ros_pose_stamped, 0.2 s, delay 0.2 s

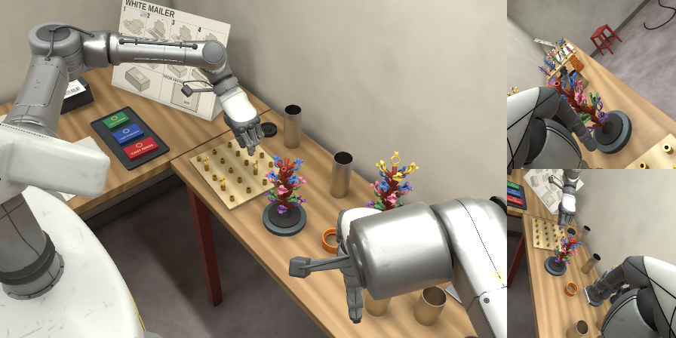R 388 -196 389, 0 0 -100, 71 70 0, 104, tips 9 -10 133, 25 112 135, 7 113 135, -11 113 131. L 600 309 148, 10 -12 -99, 12 99 -11, 12, tips 15 -31 135, 16 -71 135, 7 -47 80, -11 -43 71. Base. Camera 69 -405 960, 43 56 -71, 77 -64 -3
right_pose: {position: {x: 0.3876, y: -0.1960, z: 0.3890}, orientation: {x: 0.387, y: 0.922, z: -0.001, w: 0.000}}
right_gripper: {position: 0.1037}
right_thumb: {thumb_x: 0.0088, thumb_y: -0.0100, thumb_z: 0.1331}
right_index: {index_x: 0.0249, index_y: 0.1123, index_z: 0.1349}
right_middle: {middle_x: 0.0065, middle_y: 0.1127, middle_z: 0.1353}
right_ring: {ring_x: -0.0114, ring_y: 0.1131, ring_z: 0.1313}
left_pose: {position: {x: 0.6001, y: 0.3087, z: 0.1476}, orientation: {x: 0.059, y: 0.995, z: -0.059, w: 0.055}}
left_gripper: {position: 0.0121}
left_thumb: {thumb_x: 0.0152, thumb_y: -0.0306, thumb_z: 0.1347}
left_index: {index_x: 0.0161, index_y: -0.0707, index_z: 0.1352}
left_middle: {middle_x: 0.0069, middle_y: -0.0470, middle_z: 0.0797}
left_ring: {ring_x: -0.0105, ring_y: -0.0432, ring_z: 0.0710}
base: {forward: 0.0000, left: 0.0000, turn_left: 0.000}

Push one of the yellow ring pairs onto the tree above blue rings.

right_pose: {position: {x: 0.3876, y: -0.1959, z: 0.3889}, orientation: {x: 0.387, y: 0.922, z: -0.001, w: 0.001}}
right_thumb: {thumb_x: 0.0088, thumb_y: -0.0099, thumb_z: 0.1331}
right_index: {index_x: 0.0249, index_y: 0.1122, index_z: 0.1349}
right_ring: {ring_x: -0.0114, ring_y: 0.1130, ring_z: 0.1314}
left_pose: {position: {x: 0.5403, y: 0.3380, z: 0.0955}, orientation: {x: 0.060, y: 0.994, z: -0.027, w: 0.090}}
left_gripper: {position: 0.0118}
left_thumb: {thumb_x: 0.0151, thumb_y: -0.0301, thumb_z: 0.1346}
left_index: {index_x: 0.0159, index_y: -0.0703, index_z: 0.1351}
left_middle: {middle_x: 0.0066, middle_y: -0.0474, middle_z: 0.0797}
left_ring: {ring_x: -0.0105, ring_y: -0.0433, ring_z: 0.0705}
